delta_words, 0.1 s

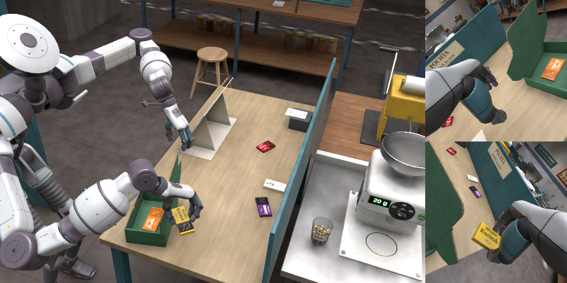R -67 1098 1025, 12 98 -17, 92 -5 38, 46, tips 21 18 153, 30 84 155, 6 85 155. L -119 1122 1493, 0 100 0, -75 0 66, 71, tips 21 -12 153, 30 -104 155, 6 -104 155. Base. Camera 2135, 2 60 80, 100 -3 0

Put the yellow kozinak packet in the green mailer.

R left 43 up 29 near 8 cw 6 close 15t501517498i500491498m500495498 L left 1 open 1t500500500i500500500m500500499 B500500500
